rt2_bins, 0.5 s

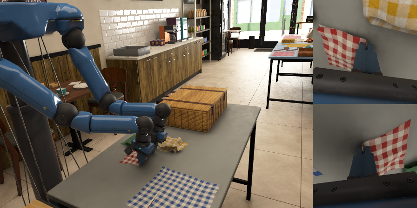R 494 114 821, -28 16 -95, -96 0 28, 3. L 495 208 821, -27 -17 -95, 96 -1 -27, 3. Base. Camera 1074 -663 1451, -49 80 -34, 87 49 -7

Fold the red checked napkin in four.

0 143 135 126 128 132 128 255 143 135 126 129 130 128 255 128 128 128
